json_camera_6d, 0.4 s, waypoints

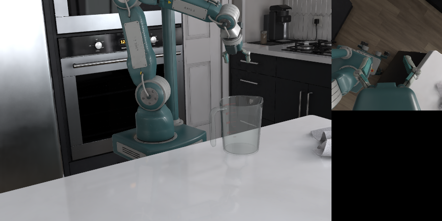R 269 -182 1500, 29 68 67, 91 3 -42, 70. Base. Camera 435, -5 -96 -28
{"arm": {"position": [0.269, -0.182, 1.500], "rotation": [0.306, -0.732, 0.609, 0.907, 0.029, -0.420], "gripper": 0.070}, "base": [0.000, 0.000, 0.000]}

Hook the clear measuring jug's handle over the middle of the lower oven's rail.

{"arm": {"position": [0.307, -0.140, 1.351], "rotation": [0.356, -0.323, 0.877, 0.930, 0.030, -0.367], "gripper": 0.070}, "base": [0.000, 0.000, 0.000]}
